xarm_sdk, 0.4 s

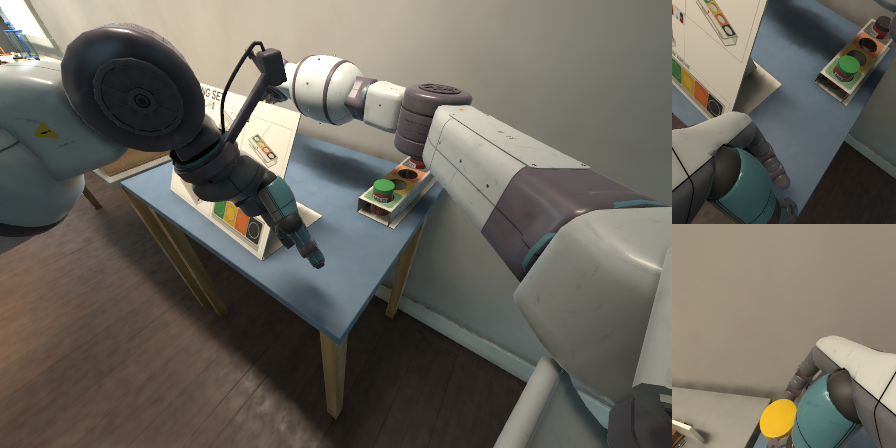R 1150 -462 137, 74 31 -60, 39 -92 1, 28, tips 21 23 153, 22 88 155, 9 56 79. L 449 -181 140, -66 -21 -72, -74 32 59, 4, tips 21 -41 153, 24 -76 155, 9 -55 93. Base. Head -40 42. Camera 244 -54 411, 57 -48 -67, -64 -77 0
right.set_servo_cartesian([1150.1, -461.6, 137.5, 178.8, -53.2, 24.1])
right.set_gripper_position(201)
right.move_thumb(20.9, 23.2, 153.1)
right.move_index(22.2, 87.8, 154.6)
right.move_middle(9.0, 55.5, 79.0)
left.set_servo_cartesian([449.1, -180.6, 139.5, 140.5, -21.5, -96.4])
left.set_gripper_position(30)
left.move_thumb(20.9, -40.6, 153.4)
left.move_index(23.7, -75.9, 155.2)
left.move_middle(8.7, -54.6, 92.8)
base.move(0.0, 0.0, 0.0)
head.move(-40.1, 42.1)

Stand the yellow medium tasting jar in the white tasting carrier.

right.set_servo_cartesian([1055.4, -474.4, 139.5, 179.7, -53.4, 30.0])
right.set_gripper_position(93)
right.move_thumb(23.5, 45.4, 148.9)
right.move_index(25.4, 66.7, 149.6)
right.move_middle(9.1, 55.9, 79.0)
left.set_servo_cartesian([448.6, -180.8, 139.7, 140.5, -21.4, -96.4])
left.set_gripper_position(32)
left.move_thumb(20.8, -40.6, 153.7)
left.move_middle(8.7, -54.6, 92.0)
base.move(0.0, 0.1, 0.0)
